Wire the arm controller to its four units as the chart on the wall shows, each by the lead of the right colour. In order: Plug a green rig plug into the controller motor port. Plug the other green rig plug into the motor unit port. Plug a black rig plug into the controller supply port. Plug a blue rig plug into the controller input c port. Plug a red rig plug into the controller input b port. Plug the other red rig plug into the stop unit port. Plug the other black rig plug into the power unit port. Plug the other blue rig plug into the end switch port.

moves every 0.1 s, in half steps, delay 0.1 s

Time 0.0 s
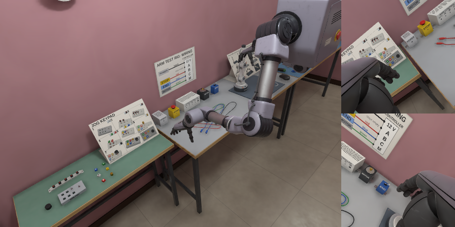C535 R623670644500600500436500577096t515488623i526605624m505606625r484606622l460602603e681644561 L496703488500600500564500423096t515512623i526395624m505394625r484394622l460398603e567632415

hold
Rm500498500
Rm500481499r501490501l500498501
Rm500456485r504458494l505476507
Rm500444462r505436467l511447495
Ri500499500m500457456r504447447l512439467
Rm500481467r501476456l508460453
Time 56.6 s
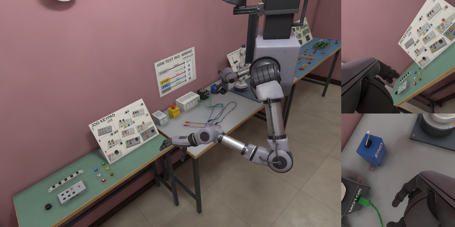C535 R569738656428569491556566550015t515526625i522567626m505543574r489540566l473538560e661658622 L480696449451586486579537450096t515512623i526395624m505394625r484394622l460398603e594678410

hold
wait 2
Rt500499500i500502500
Rt500491501i501511502
Rt499478502i502524502
Rt500468499i503531499
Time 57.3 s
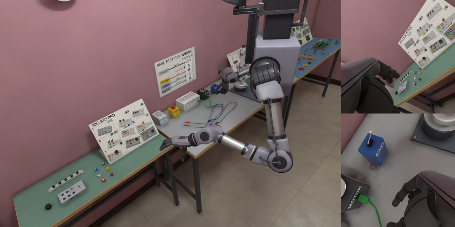C535 R569737655429569489555565552022t515521625i523574627m505543574r489540566l473538560e662657622 L480696449451586486579537450096t515512623i526395624m505394625r484394622l460398603e594678410

Rt500471497i502526497
hold
hold
hold
hold
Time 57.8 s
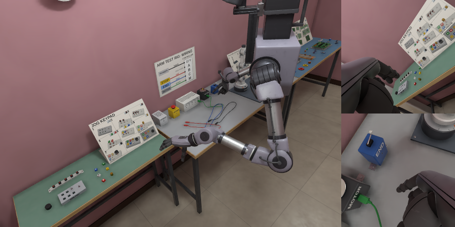C535 R569737655429569489555565552071t515488623i526605625m505543574r489540566l473538560e662657622 L480696449451586486579537450096t515512623i526395624m505394625r484394622l460398603e594678410

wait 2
R510502496502496496500t500506501i500499500
R522504491500490492500t500510502i499496501
R533506486501484486500t500512501i499493501
R540508485502480482500t500512499i499491501
R549510480505476476500t500511493i499489500
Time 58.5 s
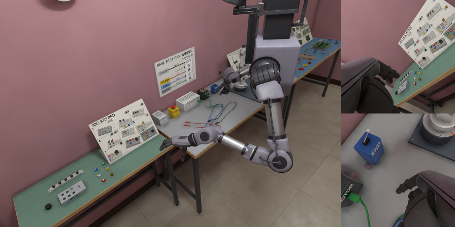C535 R576739652437576483555559559054t515501624i525597626m505543574r489540566l473538560e664653624 L480696449451586486579537450096t515512623i526395624m505394625r484394622l460398603e594678410

R558510474507472472500t500511489i499490496
R564512472508468471500t500510486i499490492
R564512472511466471500t500510490i499491488
R565512471514466471500t500510494i499491487
R565514468517464471500t500511498i499491491
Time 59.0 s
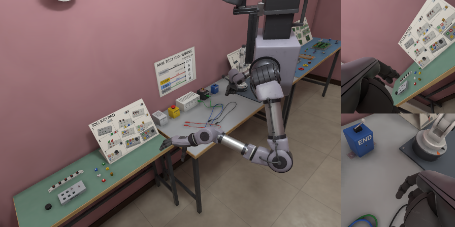C535 R594742645466591477548538579028t515518609i524579614m505543574r489540566l473538560e670652620 L480696449451586486579537450096t515512623i526395624m505394625r484394622l460398603e594678410

R567514469520462474500t500510499i499490496
R567514469521462476500t500509500i499490499
R562516470524462478500i499489500
R556516473522466483500t501496499i500499499
R551516475520470487500t501500498i500497498m500500498r500500498l500500498
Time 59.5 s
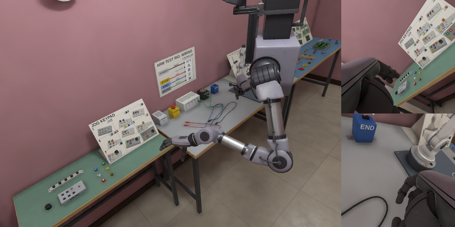C535 R612746637493599490522512597010t515529608i523565610m505543574r489540566l473538560e681658600 L480696449451586486579537450096t515512623i526395624m505394625r484394622l460398603e594678410

R540512482519474491500t500495500i500498500m500501500r500499500l500500499
R530508486515480492500t500501501r500500501l500500501
R522506488509486495500t500503501i500497501m500500501r500500501l500500501
R510504496504494499500
Rt500500499
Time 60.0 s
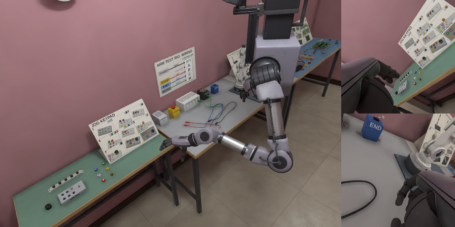C535 R620748634500600500506500600009t516529608i522563609m505544574r489540566l473538560e685658589 L480696449451586486579537450096t515512623i526395624m505394625r484394622l460398603e594678410

Rt500504498i499495498m500500498r500500498l500500499
Rt500499500i500500501m500500501r500500501l500499500
Rt500501500i500499500m500500501r500500501l500500501 B500501501
Ri500503501m500500501r500500501l500500501 B504507508
Rt500501501 B512518522
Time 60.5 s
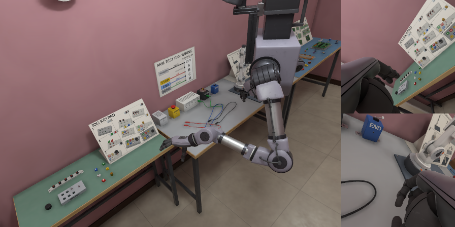C535 R619748635500600500506500600008t516530608i522561609m505543575r489540566l473537560e685658589 L480696449451586486579537451096t515512623i526395624m505394625r484394622l460398603e594678410

B520531537
B526541549
B529548557
B529550558
B529548557
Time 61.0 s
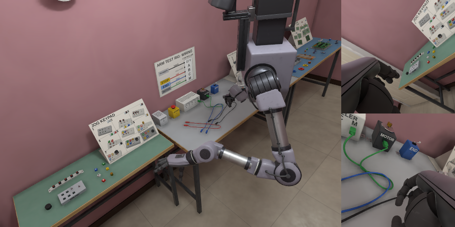C535 R578748615500600500488500599008t516531609i522563610m505544574r489540566l473537560e651658583 L475696407455586477587537466096t515512623i526395624m505394625r484394622l460398603e595678389

B526542551
B520533539
R506498503 B512520524
B505508510
hold
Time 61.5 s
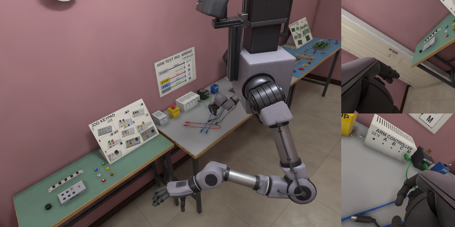C535 R552749597500600500476500597008t516531609i522563610m505544574r489540566l473537560e628658575 L476696378458586472590537477096t515512623i526395624m505394625r484394622l460398603e597678376

hold
hold
hold
hold
hold
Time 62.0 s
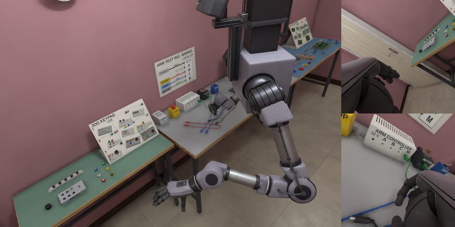C535 R553748598500600500476500597008t516531609i522563610m505544574r489540566l473537560e629657575 L476696379458586472590537477096t515512623i526395624m505394625r484394622l460398603e597678376

R493514493500502500500i500499500
R485530487t500501500
R480540481500502500500
R482538484500504500500
R488532490
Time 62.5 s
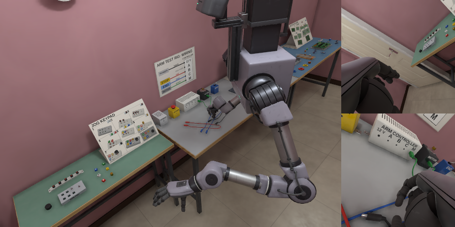C535 R549756595500600500478500598006t516531609i522562610m505544574r489540566l473537560e626667566 L476696379458586472590537477096t515512623i526395624m505394625r484394622l460398603e597678376

R495524494
R499522499
R499520499
R500512500
R500506500t500501500i500498500
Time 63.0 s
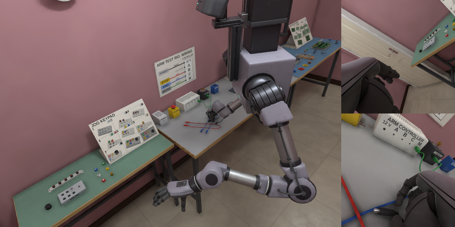C535 R548761594500600500478500598006t516532609i522562610m505544574r489540566l473537560e623671562 L476696379458586472590537477096t515512623i526395624m505394625r484394622l460398603e597678376

R501502501t500504500i500495500
R500502500
R500502500t500504500i500495500
Rt500503500i500495500
Rt500503500i500495500
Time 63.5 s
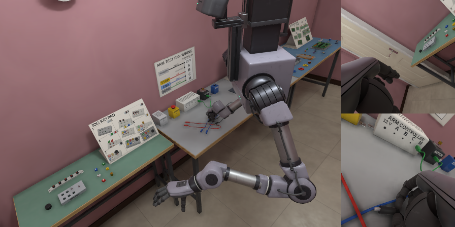C535 R548762594500600500478500598000t516535609i522556610m505544574r489540566l473537560e623671562 L476696379458586472590537477096t515512623i526395624m505394625r484394622l460398603e597678376

Rt500503500i500495500
Rt500501499i500498499
Rt501504497i500495497m500500498r500500498l500500498
Rt501506497i500494497m500500497r500500497l500500497
Rm500500497
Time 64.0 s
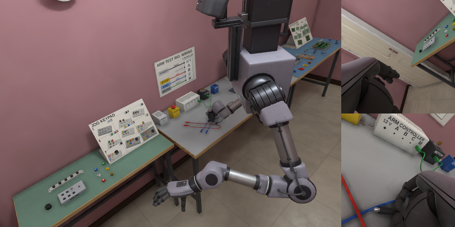C535 R548762594500600500478500598000t516537608i521553610m505544573r489540565l473537558e623671562 L476696379458586472590537477096t515512623i526395624m505394625r484394622l460398603e597678376

Rm500500497r500500497l500500497
Rt501508496i499493495m500500497r500500497
Rt501512494i499489493m500500497l500500498
R500498500t502512494m500500497r500500497l500500498
R500494500m500500497l500500498
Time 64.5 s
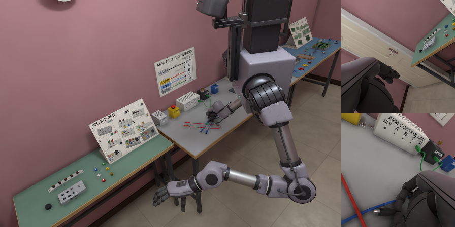C535 R548762594500600500478500598000t514538608i521552609m505544568r489540561l473537555e623671562 L476696379458586472590537477096t515512623i526395624m505394625r484394622l460398603e597678376

R500482500500504500500m500500497r500501497l500501498
R500464500500508500500m500500497l500501498
R497446503500516500500m500500497r500501498l500501498
R494432505500526500500
R485438513500534500500
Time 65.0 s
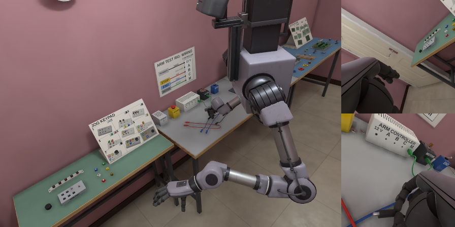C535 R548753594499600500487500599000t514538608i521552609m505544564r488541557l473538552e625668565 L476696379458586472590537477096t515512623i526395624m505394625r484394622l460398603e597678376

R470460527499542501500m500501499r500501499l500501499
R456482538499548501500
R447494546499552501500
R447500548500554500500
R447502548500552500500
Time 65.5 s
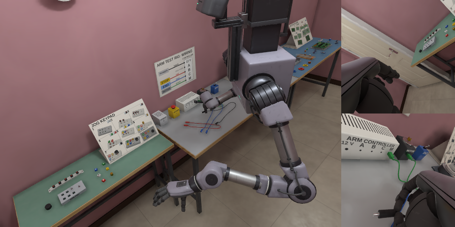C535 R537745604497600500534501594000t514538608i521552609m505545563r488542556l472539551e608672577 L476696379458586472590537477096t515512623i526395624m505394625r484394622l460398603e597678376

R450504546500552500500
R456510540501548501500
R462514535501544501500
R471514524500536500500
R476512519500528500500
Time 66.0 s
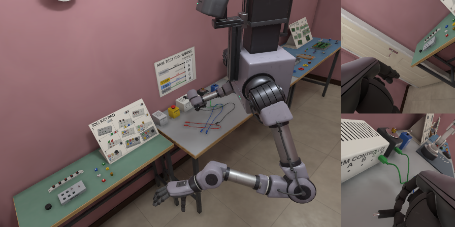C535 R526748614496600501567502574000t514538608i521552609m505545563r488542556l472539551e591678580 L476696379458586472590537477096t515512623i526395624m505394625r484394622l460398603e597678376

R485508513501520501500
R491506508501512501500
hold
hold
hold
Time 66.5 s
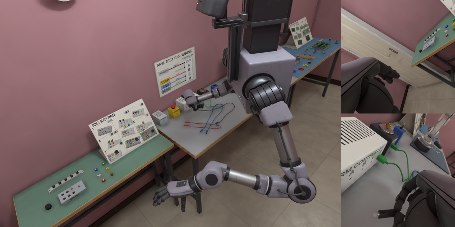C535 R523749616495600502576502564000t514538608i521552609m505545563r488542556l472539551e583680580 L476696379458586472590537477096t515512623i526395624m505394625r484394622l460398603e597678376

hold
hold
R501500501
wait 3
R494502503500508500500
R488504505500514500500
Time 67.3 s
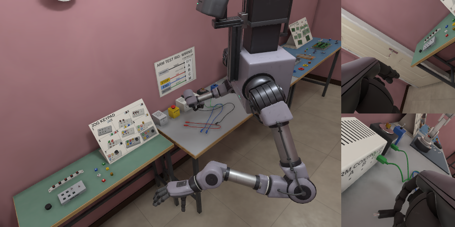C535 R524750616495600502577502564000t514538608i521552609m505545563r488542556l472539551e582680580 L476696379458586472590537477096t515512623i526395624m505394625r484394622l460398603e597678376

R481504509500522500500
R477506510500530500500
R471506513500538500500
R468508513500542500500
R468508515501540501500
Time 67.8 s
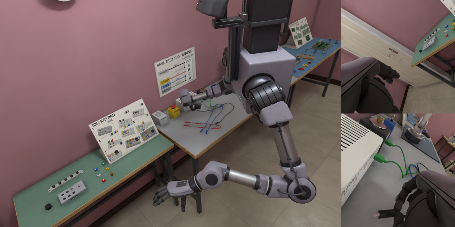C535 R518751619496600503591503541000t514538608i521552609m505545563r488542556l472539551e568681579 L476696379458586472590537477096t515512623i526395624m505394625r484394622l460398603e597678376

R471508513501538501500
R477506510500530500500
R481504509500524500500
R485502508500516500500
R490500509500510500500
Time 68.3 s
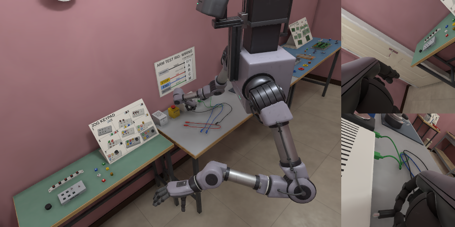C535 R511753622496600504599503513000t514538608i521552609m505545563r488542556l472539551e554679578 L476696379458586472590537477096t515512623i526395624m505394625r484394622l460398603e597678376

R490500509
R491500511
R491500511
R492498510503500500500
R494498505
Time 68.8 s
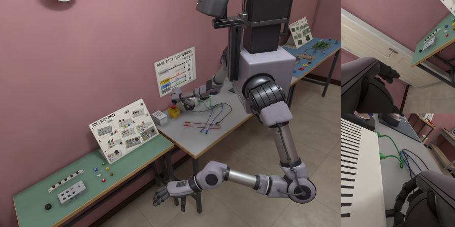C535 R509753625497600504599503510000t514538608i521552609m505545563r488542556l472539551e549678578 L476696379458586472590536477096t515512623i526395624m505394625r484394622l460398603e597678376

hold
R496498504
hold
hold
R493498507t504513493i499487491r500501500l500501500
R487496509t505521487i498481485m500500501
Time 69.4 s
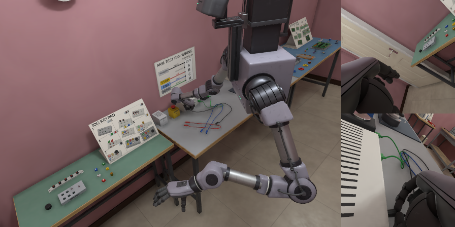C535 R509753625497600505599503510000t514539608i521552610m505545563r488542556l472539551e549678577 L476696379458586472590536477096t515512623i526395624m505394625r484394622l460398603e597678376

R485496511t506525483i498477480
R484494512
R482492513i498476480m500500499
R481492512
R480492510t509522484i498475479
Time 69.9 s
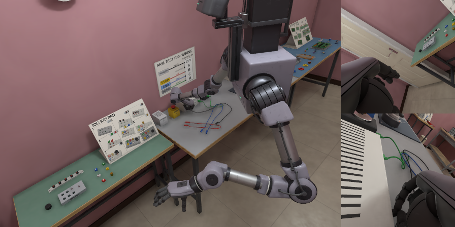C535 R508753626497600505600502510000t511543607i521552610m505545563r488543556l472540551e546677577 L476696379458586472590536477096t515512623i526395624m505394625r484394622l460398603e597678376

R478492512
R478492512
R478492512
Rt510522484i498474477
hold
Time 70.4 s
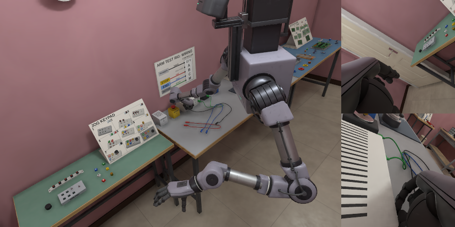C535 R507753627497600505600502509000t510544607i521553610m505545562r488543556l472540551e543676577 L477696378458586472590536477096t515512623i526395624m505394625r484394622l460398603e597678376

hold
hold
R493496504501498501500
R501500499500500500500i498474478
R501500499t508515489i498481484m500500503r500499502l500499502
Rt506501497i500495494m500499506r500499505l500499504
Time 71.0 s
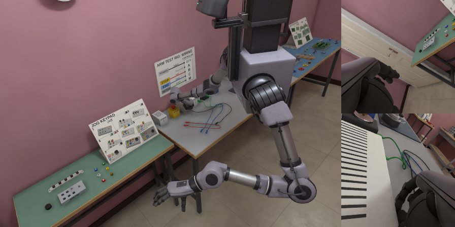C535 R507753627497600505600502509000t511543607i521552610m505545563r488543557l472540551e545677577 L476696379458586472590537477096t515512623i526395624m505394625r484394622l460398603e597678376

Rt503491501i500507499m500499510r500496508l501498507
Rt504490501i501509500m500499509r500498507l501498506
Rt505490502i501509501m500500506r500499505l500499505
Rt504492501i500504501
Rt501498500l500500501
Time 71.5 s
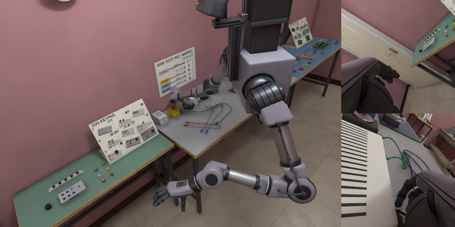C535 R507753627497600505600502509006t516531609i522562610m505543574r489540565l473538559e545677577 L476696379458586472590537477096t515512623i526395624m505394625r484394622l460398603e597678376

R501498499t499501500i500499500
R504480496
R509462492500498500500
R515460487499486499500
R519470483499474499500t500499500i500501500
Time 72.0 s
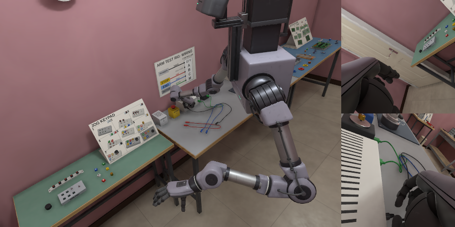C535 R509747625497600505599502514005t515532609i522561610m505544574r489540566l473538560e553678580 L476696379458586472590537477096t515512623i526395624m505394625r484394622l460398603e597678376

R525480477497464497500
R531484475494456497500t500498500i500502500
R532486473494450497500
R531486475497450497500
R525488477497458497500
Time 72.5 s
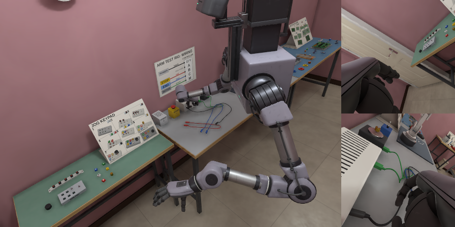C535 R517742619499600501586500552008t515530609i522563610m505544574r489540566l473538560e573679582 L476696379458586472590536477096t515512623i526395624m505394625r484394622l460398603e597678376

R522490480497464497500t500499500i500501500
R516492488499474499500
R512494492500484500500
R504496496500492500500
hold
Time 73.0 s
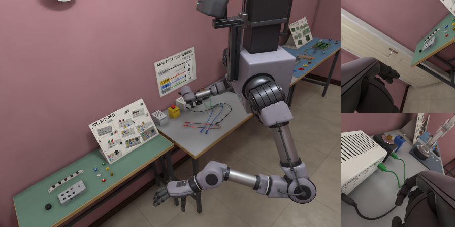C535 R521740615500600500573500569009t515529609i522564610m505544574r489540566l473538560e581678582 L476696379458586472590537477096t515512623i526395624m505394625r484394622l460398603e597678376

hold
hold
R503502492500492500500t500501499i500499499
R506502483500484500500t500501500i500499500
R513504472500476500500i500499500
R514506465500468500500
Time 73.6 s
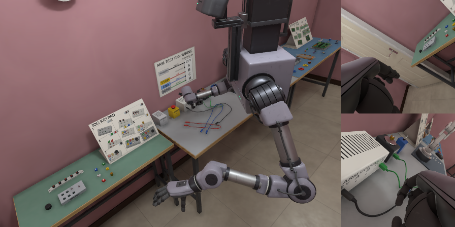C535 R521740613500600500567500575008t515530608i522563610m505544574r489540566l473538560e586679580 L476696379458586472590537477096t515512623i526395624m505394625r484394622l460398603e597678376

R518508457500460500500
R521508449500454500500
R521508443500448500500
R523510442499446501500
R523510442499446501500
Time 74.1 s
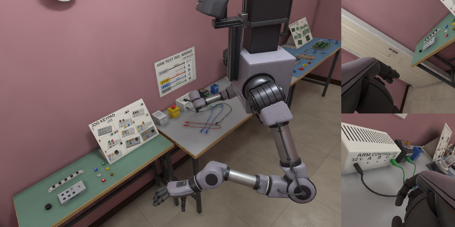C535 R526742600501600500531500595008t515530609i522562610m505544574r489540566l473538560e601681569 L476696379458586472590536477096t515512623i526395624m505394625r484394622l460398603e597678376

R523508442500446500500
R521508443500448500500
R521510443499448501500
R523512442499446501500
R523516442499446501500
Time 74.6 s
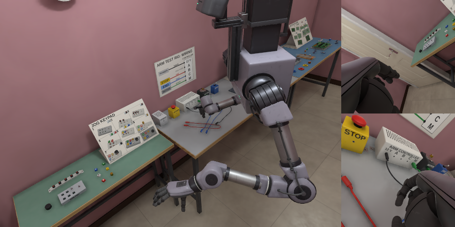C535 R532744584501600500481500598008t515530609i522562610m505544574r489540566l473538560e618677554 L476696379458586472590537477096t515512623i526395624m505394625r484394622l460398603e597678376

R521522443499450501500
R519524447499452501500
R516524455497458503500
R512522465497468503500
R510518475499476501500
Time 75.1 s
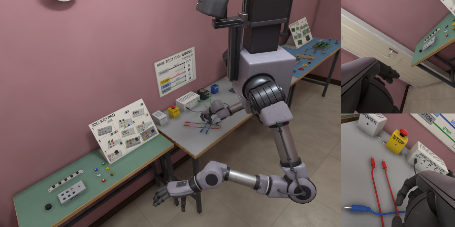C535 R537750571501600500441500581008t515530609i522562610m505544574r489540566l473538560e628672544 L476696379458586472590536477096t515512623i526395624m505394625r484394622l460398603e597678376

R507512480499484501500
R505506490499492501500
hold
hold
R493516490500496500500
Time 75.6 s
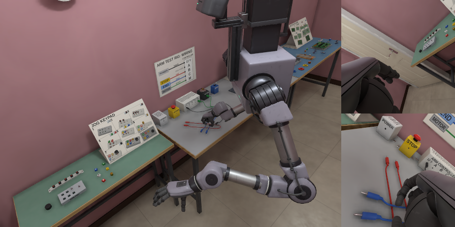C535 R539752567500600500433500575008t515530609i522562610m505544574r489540566l473538560e630671542 L476696379458586472590537477096t515512623i526395624m505394625r484394622l460398603e597678376

R488532481500492500500
R487534482500492500500
R491528490
R496526496500498500500
R500522497
